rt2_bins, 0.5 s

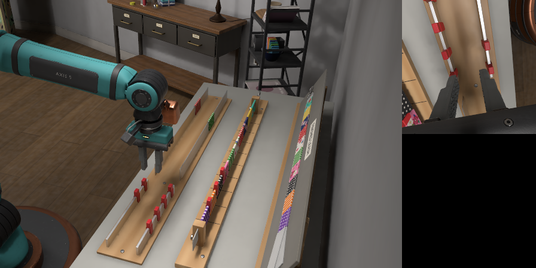R 566 231 120, 0 1 -100, -95 -33 -1, 30. Camera 1203 -444 799, -49 69 -53, 81 59 2

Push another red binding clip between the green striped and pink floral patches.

0 117 112 76 128 128 128 185
